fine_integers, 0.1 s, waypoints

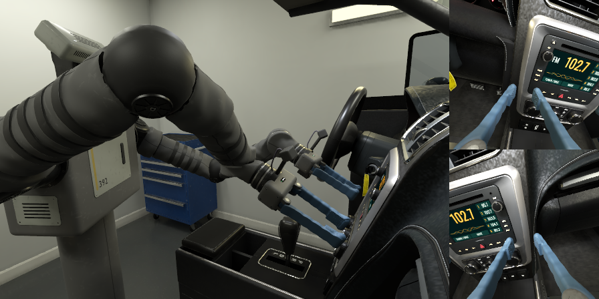R 648 -135 1055, 80 -34 -50, -44 -89 -11, 46. L 756 77 1056, 74 -45 -49, -46 -88 11, 38. Camera 485 -606 1312, -12 98 -19, 99 11 -4
64795,-13500,105513,25175,-6840,14983,4562,75620,7656,105615,24016,-5083,13548,3772

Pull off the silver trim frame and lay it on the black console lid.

66219,-13791,104408,25268,-6833,14981,4562,76980,7197,104717,24011,-5073,13565,3772
